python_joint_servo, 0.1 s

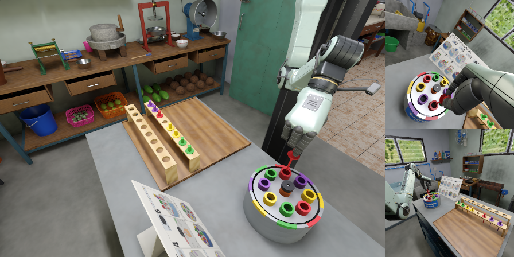R joints -54 10 123 -19 -99 23, 411 377 244, 0 0 -100, 92 38 0, 1, tips 20 40 148, 22 67 150, 8 54 76, -14 51 68. Torso joints 818. Camera 840 594 648, -32 -69 -65, -90 43 0
arm.servo_j([-0.945, 0.171, 2.139, -0.324, -1.735, 0.406])
arm.gripper.move(0.001)
arm.move_thumb(0.020, 0.040, 0.148)
arm.move_index(0.022, 0.067, 0.150)
arm.move_middle(0.008, 0.054, 0.076)
arm.move_ring(-0.014, 0.051, 0.068)
torso.move(0.818)

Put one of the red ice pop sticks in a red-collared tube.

arm.servo_j([-0.941, 0.185, 2.117, -0.317, -1.744, 0.404])
arm.gripper.move(0.000)
arm.move_thumb(0.021, 0.050, 0.146)
arm.move_index(0.024, 0.057, 0.147)
arm.move_ring(-0.013, 0.051, 0.067)
